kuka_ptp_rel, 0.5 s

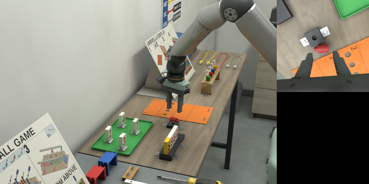R joints -16 39 -38 107 33 46 71, 525 -116 69, 0 0 -100, 93 -36 0, 42. Torso joints 540. Base. Camera 150 1283 732, 33 -86 -38, -93 -36 0

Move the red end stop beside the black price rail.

PTP_REL {A1 1.96, A2 3.17, A3 2.56, A4 0.47, A5 2.74, A6 -3.57, A7 -1.67}
